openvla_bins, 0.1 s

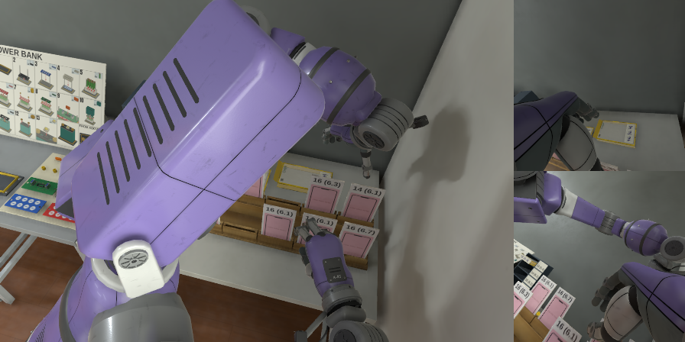R 92 142 710, -20 -10 97, -8 -99 -12, 24, tips 15 28 124, 24 66 126, 6 66 125, -10 40 66. L 216 -38 822, 13 61 78, 39 69 -61, 96, tips 15 16 121, 21 -106 124, 4 -110 124, -13 -110 120. Base. Camera 857, 5 -69 -72

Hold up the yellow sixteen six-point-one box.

128 128 128 128 128 128 64 128 128 128 128 128 128 128 128 128 128 128 128 126 130 133 116 131 148 255 128 128 128 128 128 128 128 128 128 128 128 128 128 128 128
